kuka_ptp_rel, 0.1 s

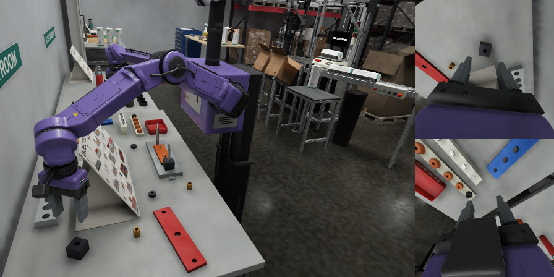R joints 151 99 41 112 -46 -130 3, 399 -471 179, 0 0 -100, 87 -50 0, 54. L joints 123 10 -22 60 36 -76 -129, 604 444 147, 0 0 -100, 84 -55 0, 58. Torso joints 780. Base. Camera 519 1045 635, -37 -82 -44, -92 38 8

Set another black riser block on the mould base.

R: PTP_REL {A1 0.01, A2 0.02, A3 0.03, A4 -0.03, A5 0.03, A6 -0.05, A7 -0.01}
L: PTP_REL {A1 -1.48, A2 0.16, A3 0.24, A4 -0.55, A5 0.06, A6 0.88, A7 -0.62}
